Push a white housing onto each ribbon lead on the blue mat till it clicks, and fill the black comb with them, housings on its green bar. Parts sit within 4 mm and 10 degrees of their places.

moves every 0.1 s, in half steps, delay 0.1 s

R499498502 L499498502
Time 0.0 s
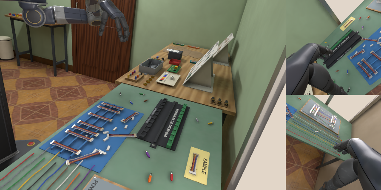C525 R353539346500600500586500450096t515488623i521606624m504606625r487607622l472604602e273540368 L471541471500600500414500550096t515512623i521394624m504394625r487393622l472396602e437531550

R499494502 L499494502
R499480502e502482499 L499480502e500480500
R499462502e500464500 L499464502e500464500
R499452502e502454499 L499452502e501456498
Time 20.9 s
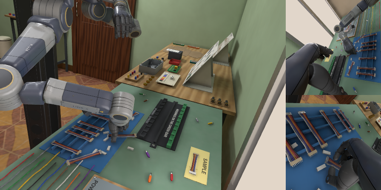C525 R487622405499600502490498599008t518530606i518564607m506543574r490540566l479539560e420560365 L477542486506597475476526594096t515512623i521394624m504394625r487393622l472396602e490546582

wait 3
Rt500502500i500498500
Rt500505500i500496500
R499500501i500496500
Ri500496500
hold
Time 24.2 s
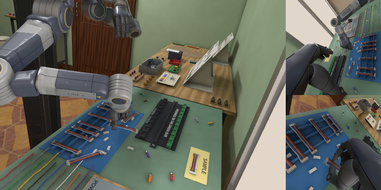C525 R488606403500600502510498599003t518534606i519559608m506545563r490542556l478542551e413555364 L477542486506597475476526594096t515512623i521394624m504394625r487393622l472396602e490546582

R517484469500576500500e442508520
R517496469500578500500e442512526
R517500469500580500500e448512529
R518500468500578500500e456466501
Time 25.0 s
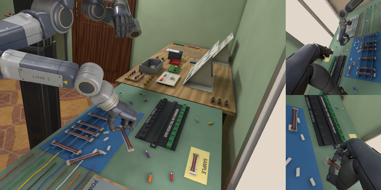C525 R496603389500600500593500537003t518533606i519559608m506545563r490543556l478542551e396543365 L477542486506597475476526594096t515512623i521394624m504394625r487393622l472396602e490546582

R515516474500574500500t501509496i501492496e509528505
R515528474499570499500t501509495i502492495e520540504
R513536477499556499500t501510495i502491495e523540504
R507538483500540500500e523532504
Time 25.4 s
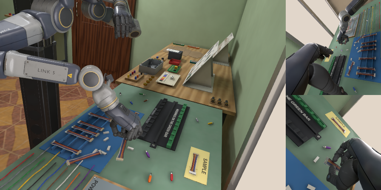C525 R499607383500600500599500483003t518533607i518559608m506545563r490543556l478542551e398546365 L477542487506597475476526594096t515512623i521394624m504394625r487393622l472396602e490546582

R502536491499520501500t501509496i501492496e518510498
R499534499t501505497i501495497e516494491
R499536501499502499500t500504498i500496498e515490489
R499538501e517496493
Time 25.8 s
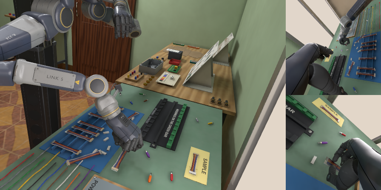C525 R501615380500600500594500465003t518534607i518559608m506545563r490543556l478542551e402549364 L477542486506597475476526594096t515512623i521394624m504394625r487393622l472396602e490546582

R497530500500500500500
R499520501499498501500
R499510504488500505500
R500504506478500507500
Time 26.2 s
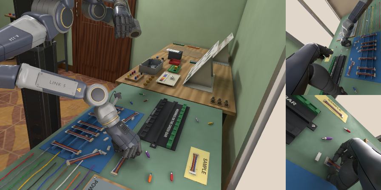C525 R501622380500600499594500465003t518533607i518559608m506545563r490543556l478542551e404549364 L477542486506597475476526594096t515512623i521394624m504394625r487393622l472396602e490546582

R500500506474500509500t501505498
R500498506476500508500
R499498504486500506500
hold
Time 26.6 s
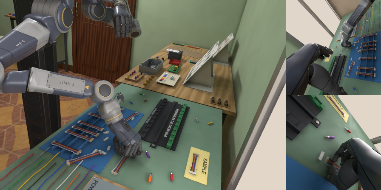C525 R501622381494598481594499465003t518533607i518559608m506545563r490543556l478542551e410555364 L477542487506597475476526594096t515512623i521394624m504394625r487393622l472396602e490546582

hold
hold
hold
hold
hold
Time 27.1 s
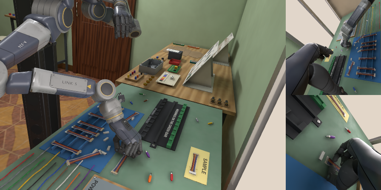C525 R501622381493598480594500465003t518534607i518559608m506545563r490543556l478542551e411555364 L477542486506597475476526594096t515512623i521394624m504394625r487393622l472396602e490546582

R503500508500498500500
R505500515500496500500
R504500514500496500500
R502500507
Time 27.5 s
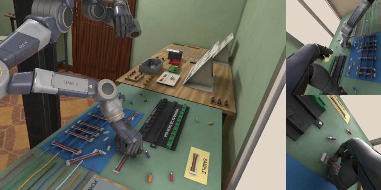C525 R501622382493598480594500467003t518534607i518559608m506545563r490543556l478542551e412555364 L477542486506597475476526594096t515512623i521394624m504394625r487393622l472396602e490546582

R499500504
hold
R499498504
hold
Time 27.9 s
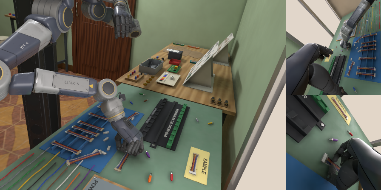C525 R502622383493598480595500467003t518534607i518558608m506545563r490543556l478542551e412556364 L477542486506597475476526594096t515512623i521394624m504394625r487393622l472396602e490546582

hold
R499498501t500505498i501495498
hold
R499498504t500505497
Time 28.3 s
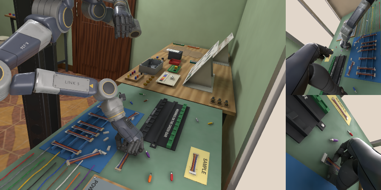C525 R502622384493598480595500467003t518534607i518558608m506545563r490543556l478542551e413556364 L477542486506597475476526594096t515512623i521394624m504394625r487393622l472396602e490546582

hold
R500498503
R500498503
hold
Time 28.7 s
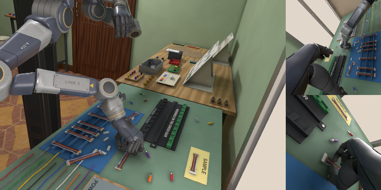C525 R502622384493598480595500467002t518534606i518558608m506545563r490543556l478542551e413556364 L477542486506597475476526594096t515512623i521394624m504394625r487393622l472396602e490546582

R497498503
hold
R500498503
R500498503
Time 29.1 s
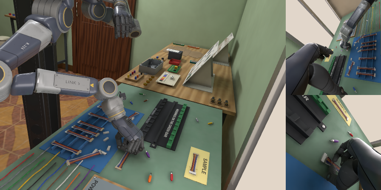C525 R502622385493598480595500467002t518534606i518558608m506545563r490543556l478542551e413556364 L477542486506597475476526594096t515512623i521394624m504394625r487393622l472396602e490546582

hold
R497498503
hold
R500498503
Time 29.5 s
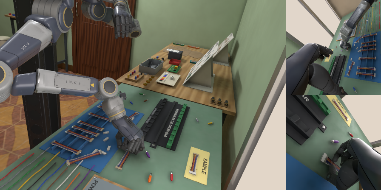C525 R502622385493598480595500467002t518534606i518558608m506545563r490543556l478542551e413557364 L477542486506597475476526594096t515512623i521394624m504394625r487393622l472396602e490546582

R500500503
Rt499505498i501494497
R497500503
hold
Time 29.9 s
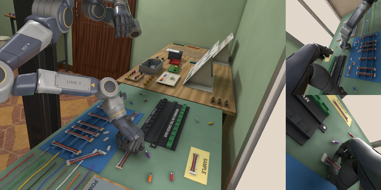C525 R502622385493598480595500467002t518534606i518558608m506545563r490543556l478542551e414557364 L477542486506597475476526594096t515512623i521394624m504394625r487393622l472396602e490546582

Rt500506497
hold
hold
R499500499
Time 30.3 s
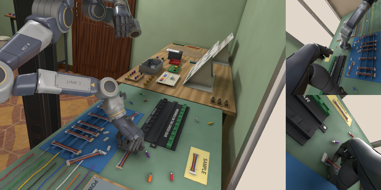C525 R502622386493598480595500467003t518534607i518558608m506545563r490543556l478542551e414557364 L477542486506597475476526594096t515512623i521394624m504394625r487393622l472396602e490546582

R498500496
R498500496
R501500499
R501502501499498499500
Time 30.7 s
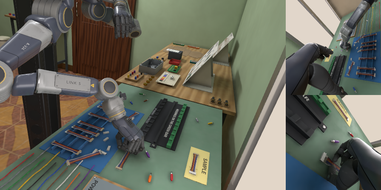C525 R503622385493598480595500467003t518534607i518558608m506545563r490543556l478542551e414557364 L477542486506597475476526594096t515512623i521394624m504394625r487393622l472396602e490546582

R502502504
hold
Ri501493496
R499500504
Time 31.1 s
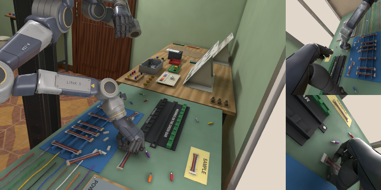C525 R503622385494598480595499468003t518534607i518558608m506545563r490543556l478542551e414557364 L477542487506597475476526594096t515512623i521394624m504394625r487393622l472396602e490546582

R498500506
R499500504
R500498503
R499498504
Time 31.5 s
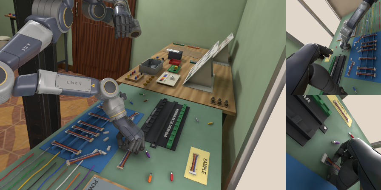C525 R503622386494598480595499468003t518534607i518558608m506545563r490543556l478542551e414557365 L477542486506597475476526594096t515512623i521394624m504394625r487393622l472396602e490546582

hold
hold
R500498503
R499498504e505496497
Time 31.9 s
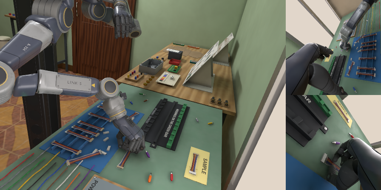C525 R503622386494598480595500468003t518534607i518558608m506545563r490543556l478542551e414557365 L477542486506597475476526594096t515512623i521394624m504394625r487393622l472396602e490546582

hold
R499498501
R500498503
hold
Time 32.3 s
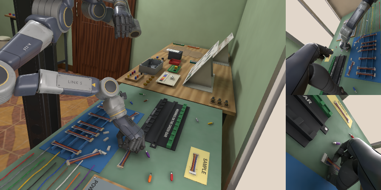C525 R503622386494598480595500468003t518534607i518558608m506545563r490543556l478542551e415557364 L477542486506597475476526594096t515512623i521394624m504394625r487393622l472396602e490546582

R497498503
R499498504
R500498503
R501498501
